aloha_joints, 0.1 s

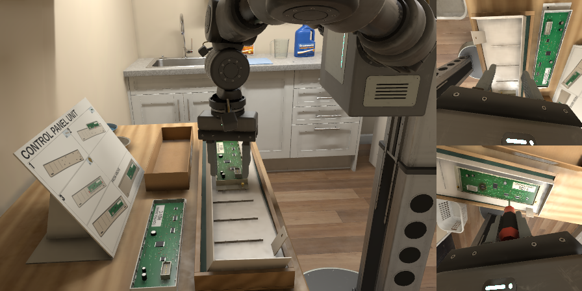R joints 125 8 -114 119 -57 22 -11, 416 -69 258, -1 0 -100, 51 -86 -1, 28. L joints 119 52 -121 130 -74 9 66, 408 344 200, -1 0 -100, 99 -15 -1, 55. Torso joints 773. Base. Camera 374 969 516, 8 -92 -38, -100 -7 -3
[2.069, 0.910, -2.104, 2.268, -1.290, 0.155, 1.150, 0.50, 2.179, 0.147, -1.995, 2.083, -0.992, 0.387, -0.186, 0.26, 0.773, 0.000, 0.000, 0.000]

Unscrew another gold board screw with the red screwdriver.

[2.068, 0.910, -2.104, 2.268, -1.289, 0.154, 1.151, 0.50, 2.161, 0.195, -1.987, 2.118, -1.024, 0.360, 0.257, 0.00, 0.774, 0.000, 0.000, 0.000]
